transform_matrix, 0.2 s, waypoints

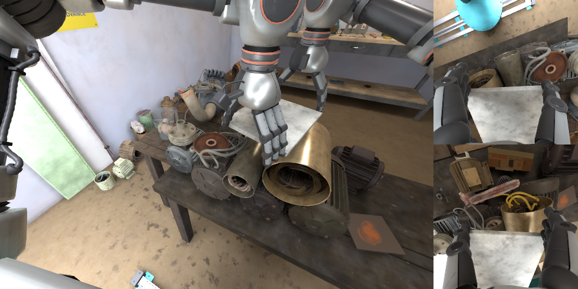R 652 -113 360, 0 -1 -100, -37 -93 1, 126, tips 0 -76 145, 23 74 147, 0 74 147, -23 74 146. L 431 15 359, -1 0 -100, 62 78 -1, 126, tips 0 75 145, 23 -74 147, 0 -74 147, -23 -74 146. Base. Camera 132 19 594, 73 16 -66, 22 -98 0
right matrix: 0.928 -0.373 -0.001 0.652 -0.373 -0.928 -0.012 -0.113 0.004 0.011 -1.000 0.360; gripper: 0.126; thumb: 0.000 -0.076 0.145; index: 0.023 0.074 0.147; middle: 0.000 0.074 0.147; ring: -0.023 0.074 0.146
left matrix: -0.784 0.621 -0.011 0.431 0.621 0.784 -0.003 0.015 0.007 -0.010 -1.000 0.359; gripper: 0.126; thumb: 0.000 0.075 0.145; index: 0.023 -0.074 0.147; middle: 0.000 -0.074 0.147; ring: -0.023 -0.074 0.146
base: 0.000 0.000 0.000

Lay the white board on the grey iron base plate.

right matrix: 0.933 -0.360 -0.007 0.648 -0.360 -0.933 -0.008 -0.109 -0.003 0.009 -1.000 0.361; thumb: 0.000 -0.078 0.144; ring: -0.023 0.073 0.148
left matrix: -0.776 0.631 -0.003 0.434 0.631 0.776 -0.007 0.013 -0.002 -0.008 -1.000 0.360; thumb: 0.000 0.077 0.144; ring: -0.023 -0.073 0.146
base: -0.016 -0.062 0.014
